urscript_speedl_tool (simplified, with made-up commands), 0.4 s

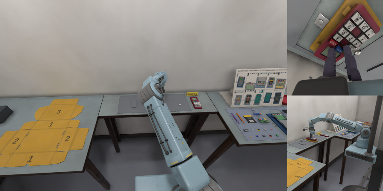R 117 683 711, 0 100 0, -56 0 -83, 16. Camera 1536, 0 68 73, 100 0 0

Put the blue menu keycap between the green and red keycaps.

speedl(in_tool([0.000, 0.000, 0.006, 0.00, 0.00, 0.00]), a=5)
rq_move(181)
